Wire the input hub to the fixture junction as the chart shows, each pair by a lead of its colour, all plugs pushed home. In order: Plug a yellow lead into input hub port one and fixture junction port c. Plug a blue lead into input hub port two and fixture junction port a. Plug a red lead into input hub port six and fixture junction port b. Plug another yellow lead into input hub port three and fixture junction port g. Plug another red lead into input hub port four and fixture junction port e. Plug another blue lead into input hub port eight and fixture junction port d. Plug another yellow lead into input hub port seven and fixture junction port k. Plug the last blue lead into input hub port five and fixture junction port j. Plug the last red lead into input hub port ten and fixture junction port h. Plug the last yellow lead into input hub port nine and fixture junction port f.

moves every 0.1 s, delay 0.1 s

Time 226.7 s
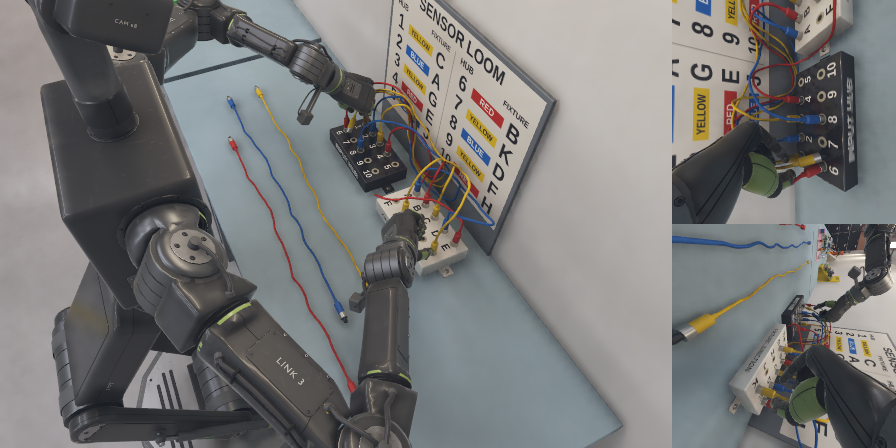C553 R545708392570565530457504590011t515528624i515566625m506543574r490541566l478539560e512660283 L517705488505581558404489525003t515466624i516440625m506456575r490460566l479461559e428659510

Li500503500
L499500500t500496500i501504500
Lt500497500i501504500
Lt500496500
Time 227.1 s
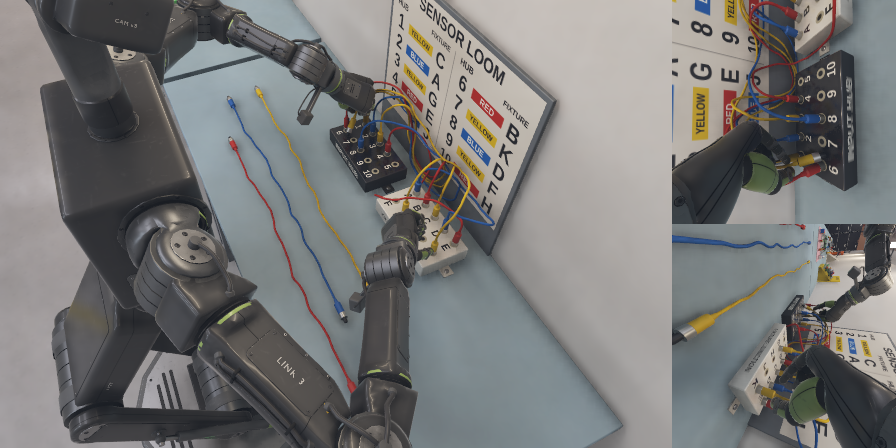C553 R545708392570565530457504590011t515528624i515566625m506543574r490541566l478539560e512660283 L517705489505581558404489525000t515462624i516443626m506457575r490460566l479461559e428659510

Lt499495500i500505500
Lt499494500i500506500
Lt500493500i501507499
Lt500492499
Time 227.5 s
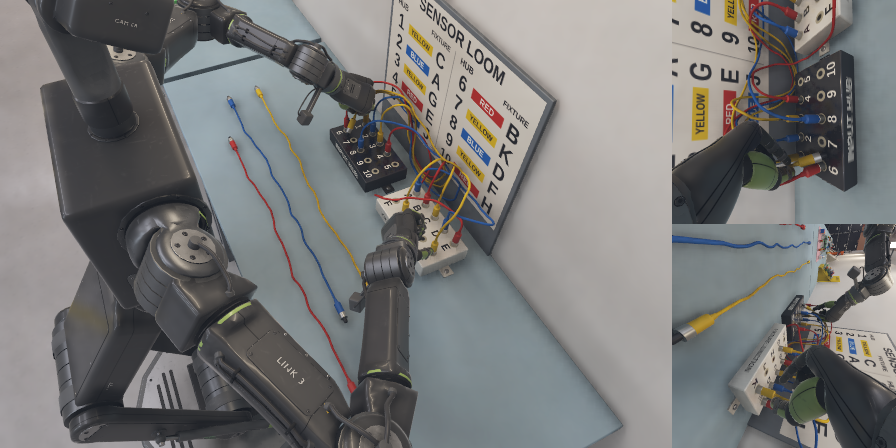C553 R545708392570565530457504590011t515528624i515566625m506543574r490541566l478539560e512660283 L517705489505581558404489525000t515461626i516444627m506457575r490460566l479461559e428659510

Lt500493497i501509497m500500499
Lt500487495i502515495m500500497r500500498l500500498
Lt501482494i503519493r500500497
Lm500500497l501500497
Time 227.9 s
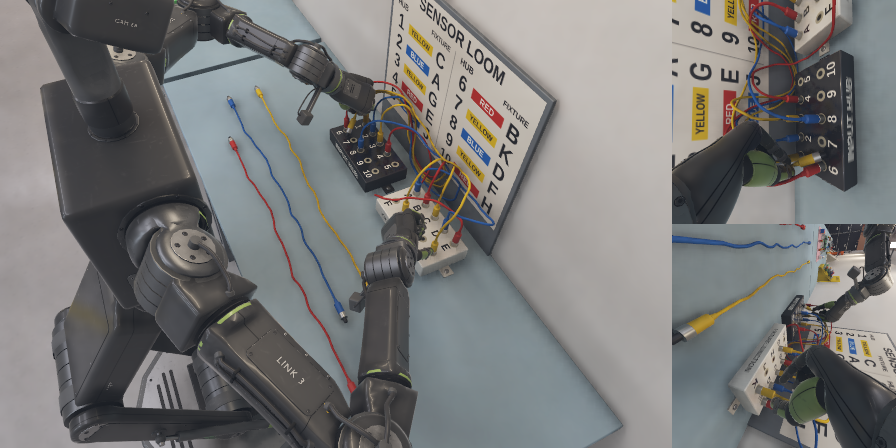C553 R545708392570565530457504590011t515528624i515566625m506543574r490541566l478539560e512660283 L517705489505581558404489525000t515461626i516445626m506456573r490460565l479461558e428659510

Lm500500497r500500497
Lm500500497r500500497l501499497
Lm500500497
Lt501483494m500500497r500500497l500500498
Lm500500497l500500498
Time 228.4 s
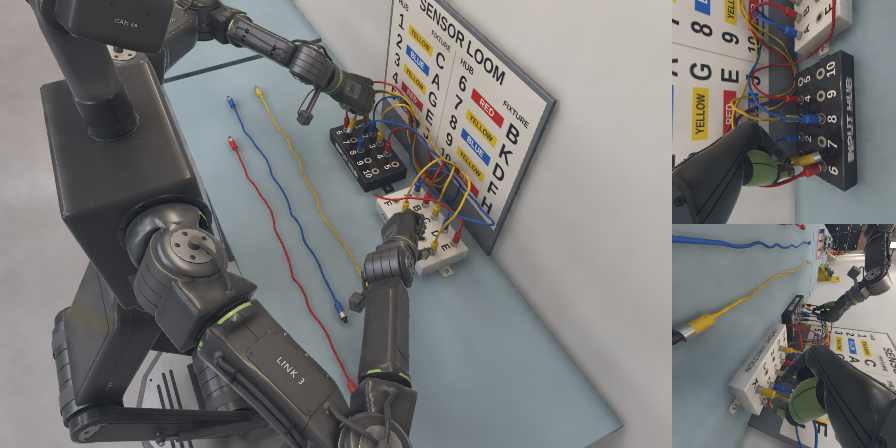C553 R545708392570565530457504590011t515528624i515566625m506543574r490541566l478539560e512660283 L517705489505581558404489525000t515460626i516445627m506456567r490460560l479460554e428659510

Lm500500497r500499497l500500498
L500498498500504500500m500500497l500499498e500494501
L500497496501508500500m500500497e497494502
L500497495501512499500m500499498r500499498l500499499
L500497494500516499500l500499499
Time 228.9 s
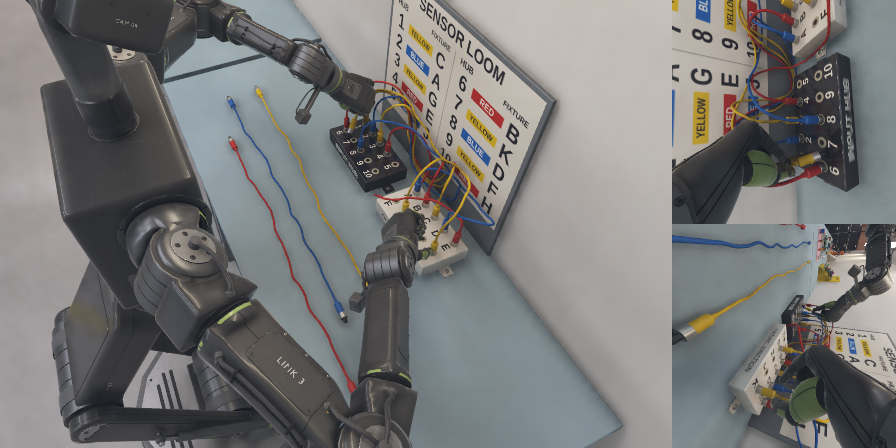C553 R545708392570565530457504590011t515528624i515566625m506543574r490541566l478539560e512660283 L517705487510581558406488533000t515460626i516445627m506456564r490459557l479459552e427657511

L501497493500518499500m500499499r499499499
L502497492501518498500r499498499
L502498491501518498500
L502499491501518499500
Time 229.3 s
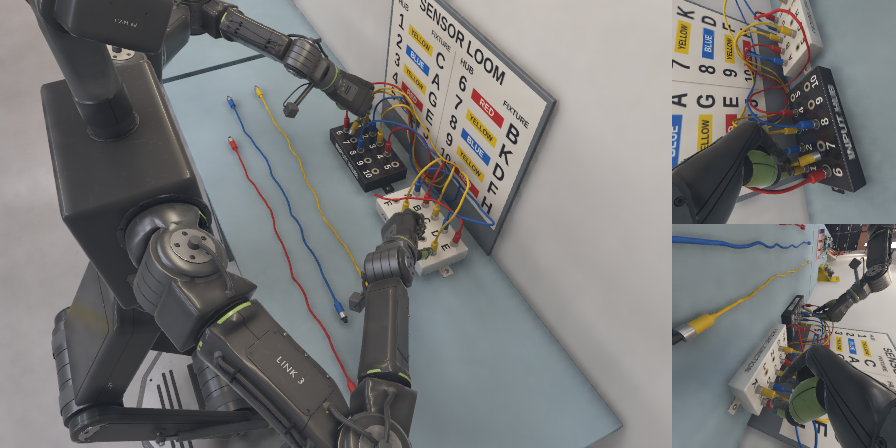C553 R545708392570565530457504590011t515528624i515566625m506543574r490541566l478539560e512660283 L519704484527580554418489556000t515460626i516445627m506455563r490458556l478459551e422656512

L502500492501518500500
L501501494500518499500
L500500495500514499500
L500502495500509500500
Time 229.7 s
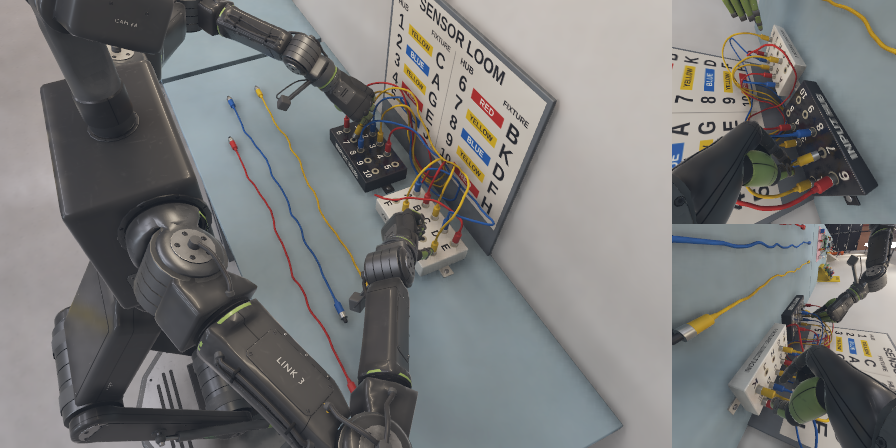C553 R545708392570565530457504590011t515528624i515566625m506543574r490541566l478539560e512660283 L521704481541579546436489576000t515460626i516445627m506455563r490457556l478459551e420654512

L500502496500505500500
hold
hold
L495502498501500496500
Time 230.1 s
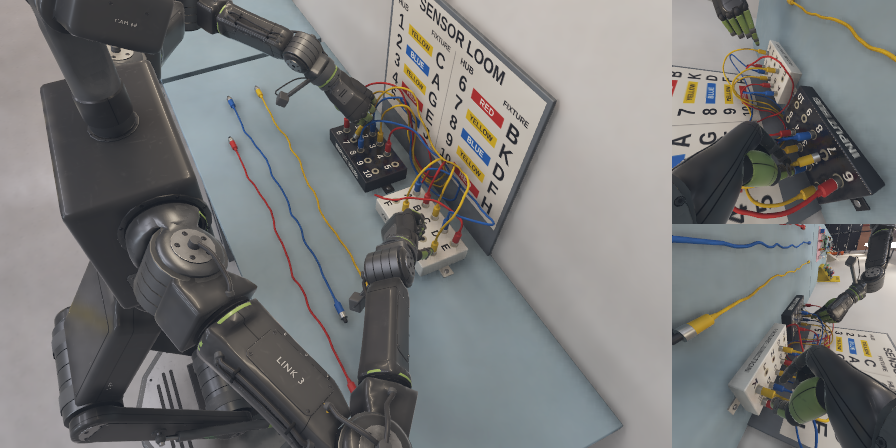C553 R545708392570565530457504590011t515528624i515566625m506543574r490541566l478539560e512660283 L521704480544578544441489580000t515460626i516445627m506455563r490457556l478459551e420654512

L491503497503500491500
L489502497503500489500
L489502497503500488500
L489502497504499487500
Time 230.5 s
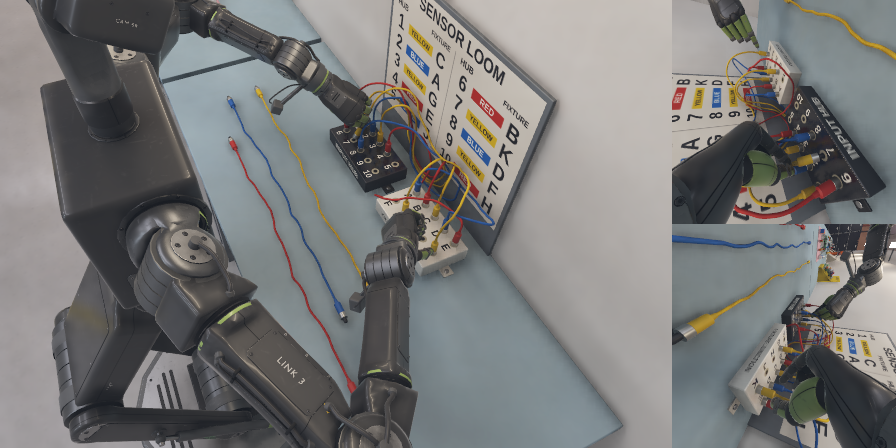C553 R545708392570565530457504590011t515528624i515566625m506543574r490541566l478539560e512660283 L519704479555569546440494580000t515460626i516445627m506455563r490457556l478459551e413657513

L490503497504499487500
L491503498503500488500
L491503498503500490500
L493503498502500492500
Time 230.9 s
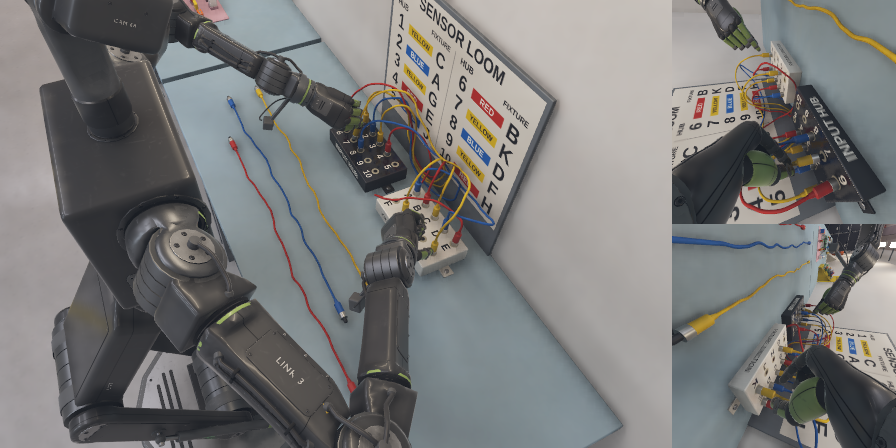C553 R545708392570565530457504590011t515528624i515566625m506543574r490541566l478539560e512660283 L516704478567555550439501580000t515460626i516445627m506455563r490457556l478459551e405663512

L495504499502500494500
L496504500501499496500
L496503499500499497500
hold
